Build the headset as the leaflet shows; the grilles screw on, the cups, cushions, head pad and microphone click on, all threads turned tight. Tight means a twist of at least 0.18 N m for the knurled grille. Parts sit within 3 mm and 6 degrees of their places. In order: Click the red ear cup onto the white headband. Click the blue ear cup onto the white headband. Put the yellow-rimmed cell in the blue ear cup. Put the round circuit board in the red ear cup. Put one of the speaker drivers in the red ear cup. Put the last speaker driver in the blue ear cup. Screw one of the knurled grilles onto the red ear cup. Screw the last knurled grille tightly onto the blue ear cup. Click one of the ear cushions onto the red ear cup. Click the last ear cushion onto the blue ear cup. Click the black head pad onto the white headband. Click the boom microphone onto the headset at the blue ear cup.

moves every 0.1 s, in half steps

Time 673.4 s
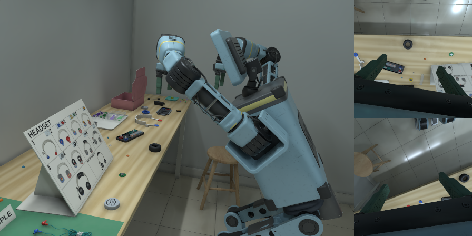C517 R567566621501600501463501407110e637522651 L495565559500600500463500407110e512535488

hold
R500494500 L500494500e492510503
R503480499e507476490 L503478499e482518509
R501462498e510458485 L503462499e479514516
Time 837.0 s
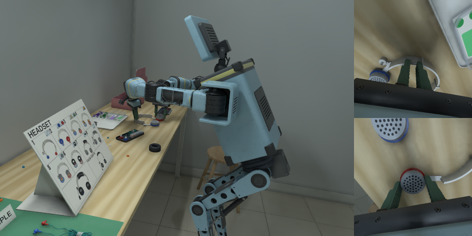C517 R488639687500600500405500530051e554584728 L452637665520597514447499585014e481576592

R497520501500492500500
hold
hold
R497520501500484500500
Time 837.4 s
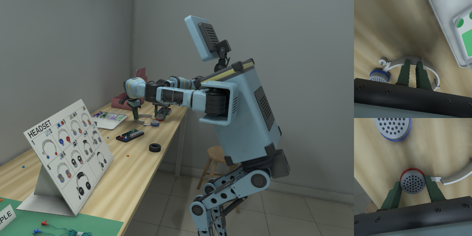C517 R488639687500600500404500527051e554584728 L452637665520597514447499585014e481576592

R497520501500464500500
R497520501500436500500
R497520501500410500500e500496500
R497520501500398500500e498496499
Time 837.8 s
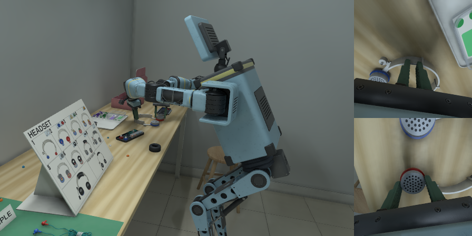C517 R488639687500600500401500483051e554583728 L452637665520597514447499585014e481576592

R499520502502396501500e500498500
R499520502502396501500
R499520502502396501500
R499520502500396500500e496500498
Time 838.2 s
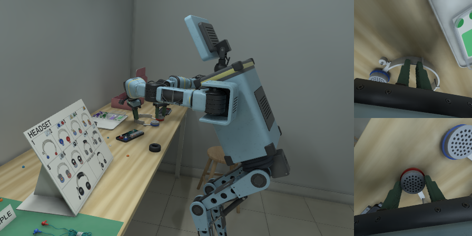C517 R488639687499600500440500420051e554581728 L452637665520597514447499585014e481576592

R499520502500402500500e496498498
R499520502500438500500e498500499
R499520502500476500500
hold
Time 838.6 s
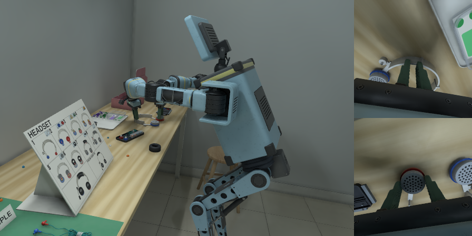C517 R488639687500600500483500402051e553580728 L452637665520597514447499585014e481576592

hold
R499514502501484498500
R499510502501464498500
R499508502502432501500
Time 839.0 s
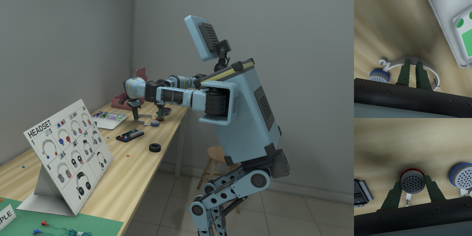C517 R488639687500600500495500400051e553580728 L452637665520597514447499585014e481576592

R499508502502404501500
R499508502502390501500e496496498
R499508502502388501500e496492498
R499508502502388501500e496494498
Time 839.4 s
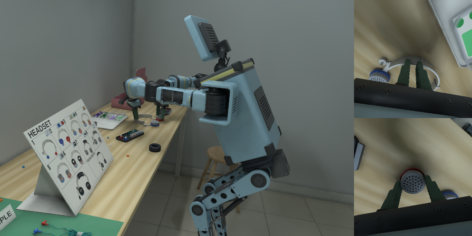C517 R488639687500600499565499424051e553579728 L452637665520597513447499585014e481576592

R499508502504388502500e496496498
R499508502502388501500e498498499
R499508502502386501500e498498499
R499508502502388501500e498498499
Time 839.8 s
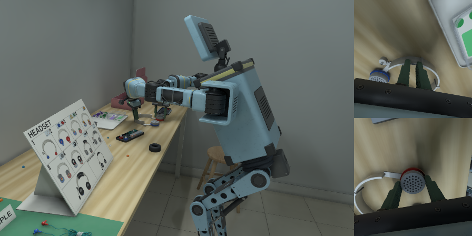C517 R488639687500600500600500497051e553577728 L452637665520597513447499585014e481576592

R499508502502388501500e498498499
R499508502502388501500e500496500
R499508502502388501500e500496500
R499508502502386501500e498498499
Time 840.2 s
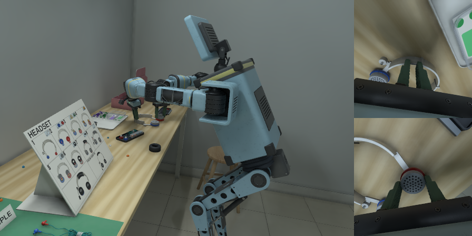C517 R488639687500600500570500571051e553576728 L452637665520597513447499585014e481576592

R499508502500386500500e500500500
R497508501499388502500e500500500
R497508501499396502500e500500500
R499508502499434502500e503498504
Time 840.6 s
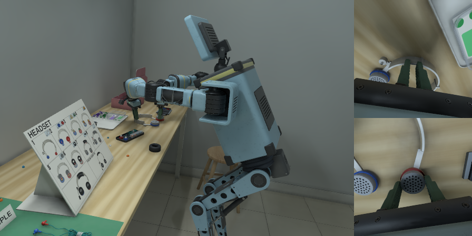C517 R488639687500600500497500600051e553575728 L452637665520597513447499585014e481576592

R499508502500474500500
hold
hold
L501508498
